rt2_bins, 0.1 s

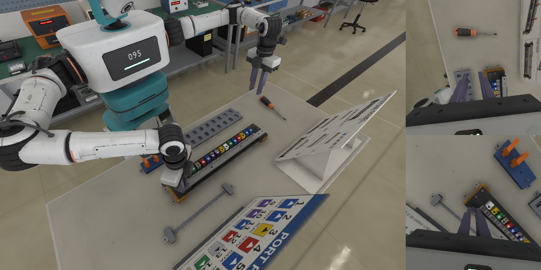R 498 -124 80, 0 0 -100, -50 87 0, 14. L 421 392 182, 0 0 -100, 99 -12 0, 32. Base. Camera 750 -260 679, -47 45 -76, 70 71 -1

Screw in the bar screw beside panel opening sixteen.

0 128 128 128 128 128 128 252 128 128 128 128 128 128 191 128 128 128
